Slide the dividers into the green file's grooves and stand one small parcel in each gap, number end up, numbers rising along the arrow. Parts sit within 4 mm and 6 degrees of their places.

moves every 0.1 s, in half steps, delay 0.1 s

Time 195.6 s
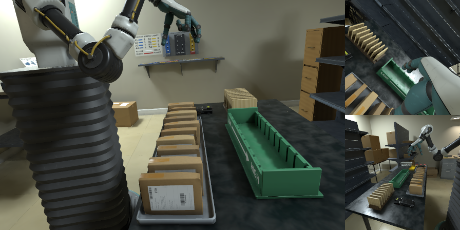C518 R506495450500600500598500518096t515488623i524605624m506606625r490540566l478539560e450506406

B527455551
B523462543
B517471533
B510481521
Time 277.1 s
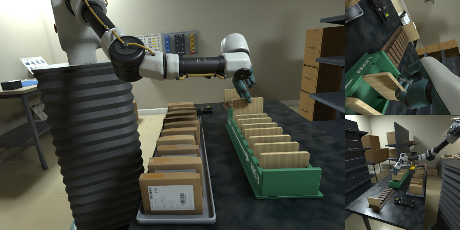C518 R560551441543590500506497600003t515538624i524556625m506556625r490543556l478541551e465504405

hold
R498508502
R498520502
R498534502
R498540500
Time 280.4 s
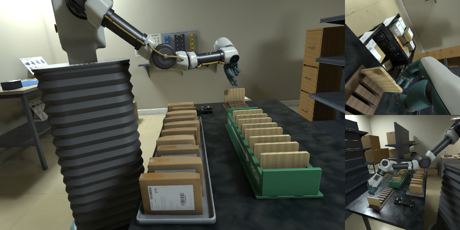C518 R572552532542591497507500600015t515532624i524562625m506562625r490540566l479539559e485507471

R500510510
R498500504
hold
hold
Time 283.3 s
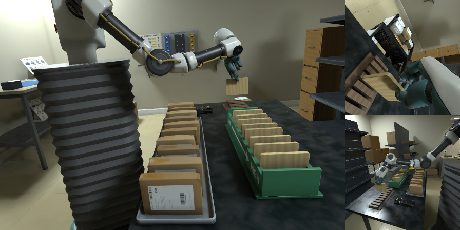C518 R568542509543590498507499600003t515538624i524556625m506556625r490541557l479541552e481513453

R479478389502500500500r500502499
R479480389
R481482389
R481482389
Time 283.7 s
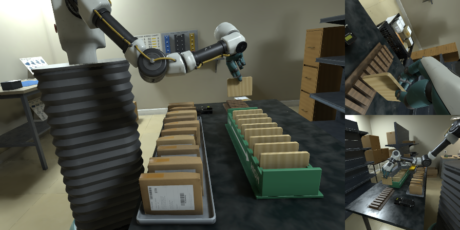C518 R565538486543590499507498600003t515538624i524556625m506556625r490543556l478542551e477513433

R481486391
R481494395500498500500
R483504401
R486522424
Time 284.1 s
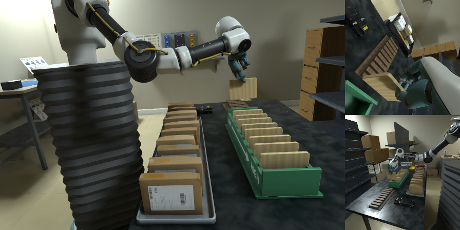C518 R562536463542591499506498600003t515538624i524556625m506556625r490543556l478542551e472507414

R489538450
R493544474
R496536490
R498520500
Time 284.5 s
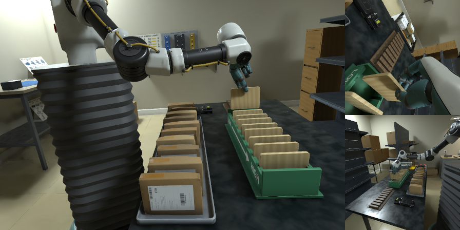C518 R560543451542591499506498600003t515538624i524556625m506556625r490543556l478542551e467505407

hold
hold
hold
R498498500502500502500
R500502500504500502500
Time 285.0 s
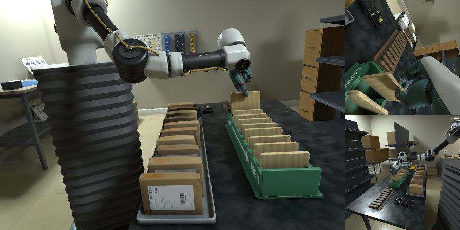C518 R560546451542591499506498600003t515538624i524556625m506556625r490543556l478542551e467506408

R500504502
R498506502502500500500
R498510502
R496514500
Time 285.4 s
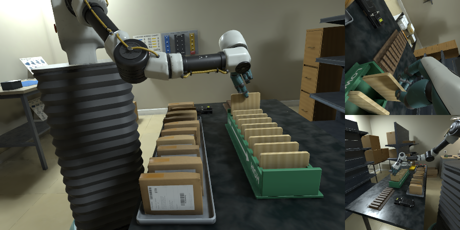C518 R560548451541591501506496600003t515538624i524556625m506556625r490543556l478542551e467506409

R498508502
R498502502
Rt501512496i498493497
hold
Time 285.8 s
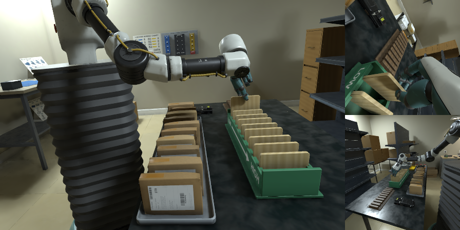C518 R560550451541591501506496600003t515538624i524556625m506556625r490543556l478542551e467507409

hold
R498508500
R498520500
R498536502
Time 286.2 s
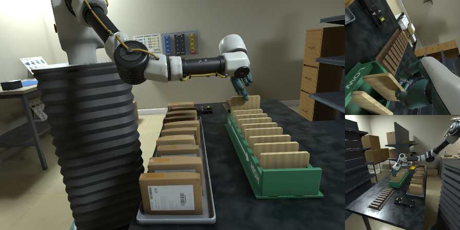C518 R560551451541591501506496600003t514537624i523556625m506556625r490543556l478542551e467508410

R498542502
R496536502
R498524502t500509497i499495498m500495498
R498512502t500503499i500498499m500498499
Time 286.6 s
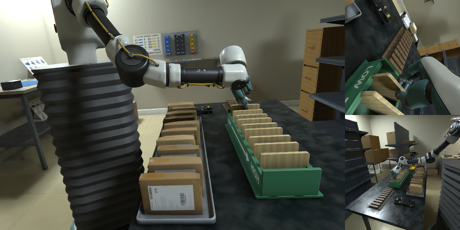C518 R560559451541591501506496600003t514537624i523556625m506556625r490543556l478542551e466510413

R498504502t500499500i500501500m500501500
Rt500497500i500503500m500503500
R498496500t500496500i500505500m500505500
R498484502
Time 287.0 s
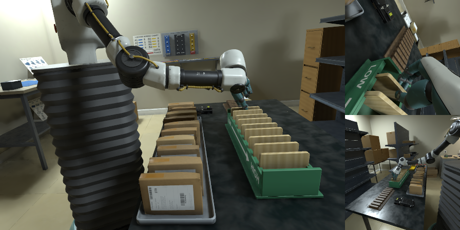C518 R560561451541591501506496600007t514535624i524557625m506557625r490543556l478542551e466511413

R496468500m500503500r500498502l500499502
R490454492t501499500r500499504l500499503
R481446477t501499500i500501500m500501500r500498507l501498506
R469452463r500499506l500500504
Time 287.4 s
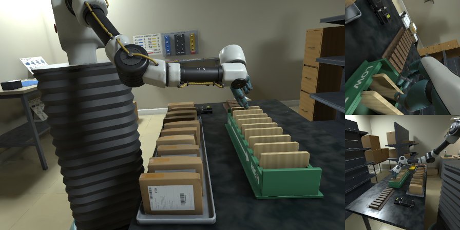C518 R560556450541591501506496600014t514533624i524561625m506562625r490542557l478541552e466509411

R461466451r500499503l500500502
R465480457r500500502l500500502
R475488471r500500502
R488494488
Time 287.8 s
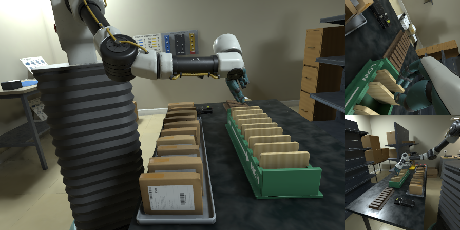C518 R553549441541591501506496600015t515532624i524562625m506562625r490541563l478540556e460502399

R496496498r500500502l500500502
hold
hold
Rl501499501
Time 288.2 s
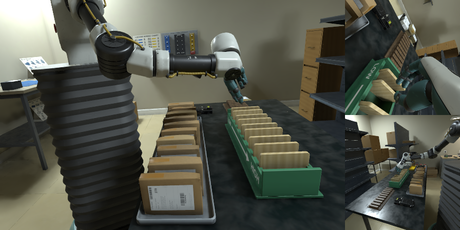C518 R552549440541591501506496600015t515532624i524562625m506562625r490541565l478540559e459501397

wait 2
Rt500495501i500507502m500497498
Rt500482503i498521503m499486485
Rt500467501i495534501m499480466
Rt500462498i495535497m499487459
